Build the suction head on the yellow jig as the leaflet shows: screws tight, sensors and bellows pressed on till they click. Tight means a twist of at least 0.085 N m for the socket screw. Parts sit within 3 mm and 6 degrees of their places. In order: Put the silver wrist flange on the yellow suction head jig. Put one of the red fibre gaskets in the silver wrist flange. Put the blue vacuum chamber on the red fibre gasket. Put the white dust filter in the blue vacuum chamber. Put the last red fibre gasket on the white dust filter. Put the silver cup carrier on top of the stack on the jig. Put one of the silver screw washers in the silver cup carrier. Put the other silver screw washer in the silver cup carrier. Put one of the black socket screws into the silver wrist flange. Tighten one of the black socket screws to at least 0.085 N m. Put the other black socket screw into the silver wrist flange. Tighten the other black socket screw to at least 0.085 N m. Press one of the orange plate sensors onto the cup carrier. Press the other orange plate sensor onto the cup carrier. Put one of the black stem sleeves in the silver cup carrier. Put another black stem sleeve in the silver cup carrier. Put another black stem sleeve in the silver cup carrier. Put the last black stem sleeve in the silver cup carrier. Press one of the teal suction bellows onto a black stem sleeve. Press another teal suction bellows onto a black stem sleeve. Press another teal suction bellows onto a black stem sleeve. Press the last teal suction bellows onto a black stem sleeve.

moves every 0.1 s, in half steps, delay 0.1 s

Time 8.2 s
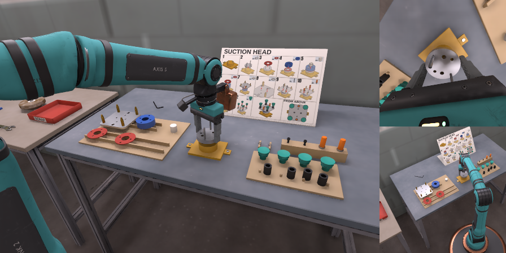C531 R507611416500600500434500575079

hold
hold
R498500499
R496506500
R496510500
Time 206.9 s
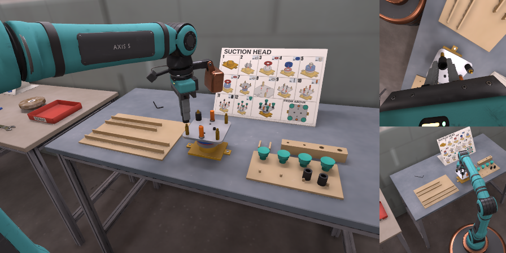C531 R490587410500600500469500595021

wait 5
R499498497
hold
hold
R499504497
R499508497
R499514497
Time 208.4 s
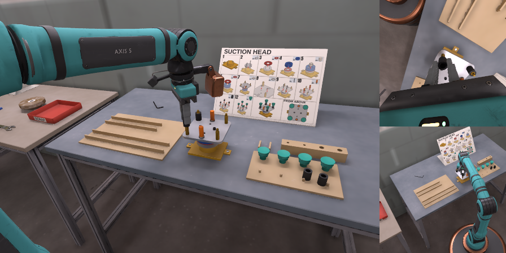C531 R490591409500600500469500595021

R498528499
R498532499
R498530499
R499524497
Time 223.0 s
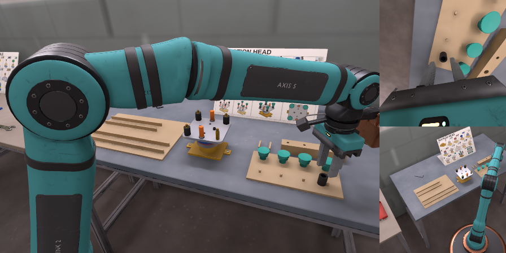C531 R582610366500600500486500599036

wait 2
R497498501
hold
R497510501
R496530502
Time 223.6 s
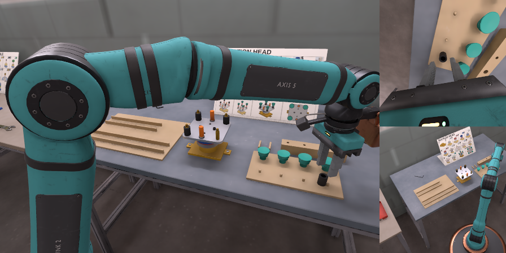C531 R582610366500600500486500599036

R496544502
R496546502
R496532500
R496516500
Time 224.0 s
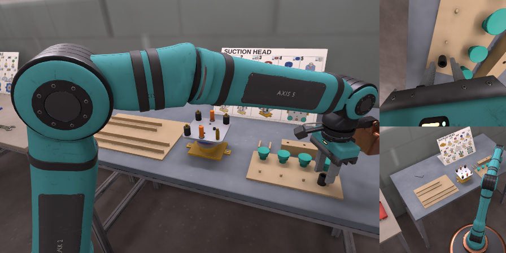C531 R582617366500600500486500599036

hold
R498498499
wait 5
R498498499
hold
hold
R498496499500500500464
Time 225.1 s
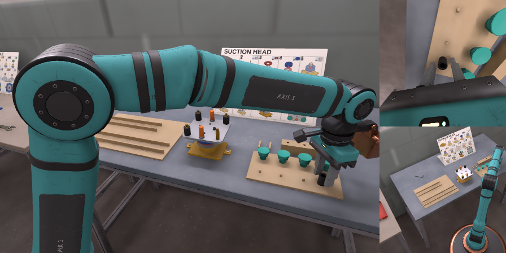C531 R582619366500600500486500599036

hold
hold
hold
R496484500
R496462500
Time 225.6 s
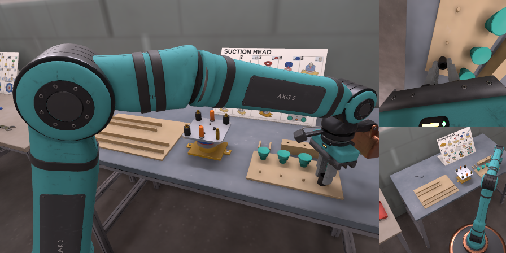C531 R582619366500600500486500599020

R492440502
R481428507
R457422520
R423420537
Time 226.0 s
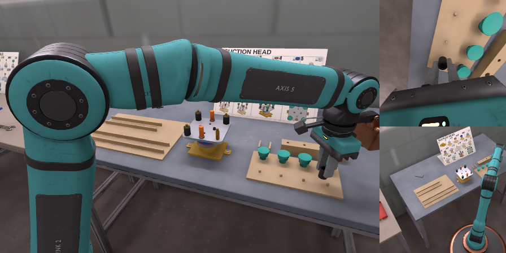C531 R581611366500600500486500599020

R390418552
R368422562
R355428568500500500500
R351434570
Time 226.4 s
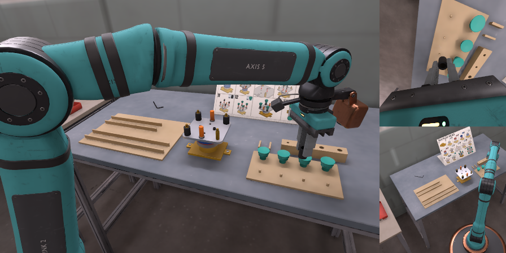C531 R566598374500600500486500599020

R347440573
R347444573
R348450571
R352454569
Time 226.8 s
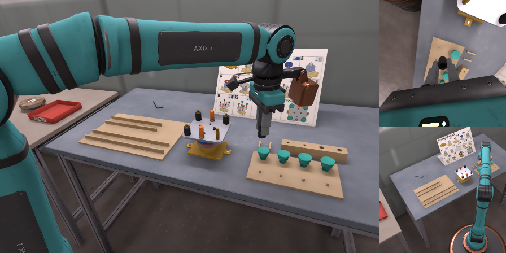C531 R540588387501600499486501599020

R371468561
R397486549
R431506532
R463522517
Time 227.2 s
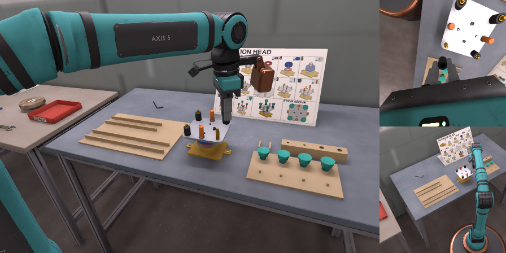C531 R518582397501600500486501599020

R487526506
R497522501
R498512499
hold
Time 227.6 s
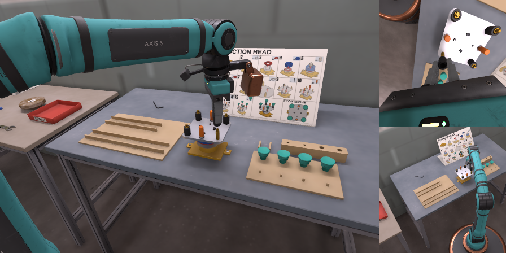C531 R514586400500600500486500599020

hold
hold
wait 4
R498504499
R499510497
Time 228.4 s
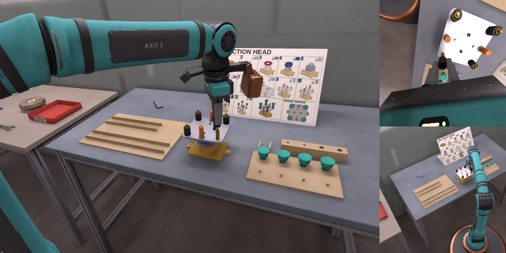C531 R514587400500600500486500599020

R501516498
R500516500
R498518499
R498520499
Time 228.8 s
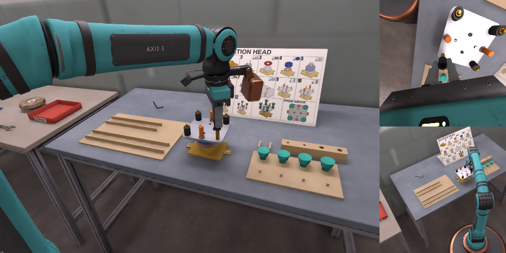C531 R514590400500600500486500599020

R498524499
R498528499
R498530499
R498528499
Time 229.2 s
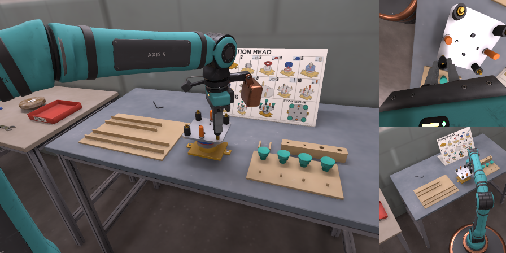C531 R514594400500600500486500599020

R498524499
R498518499
hold
R498502499
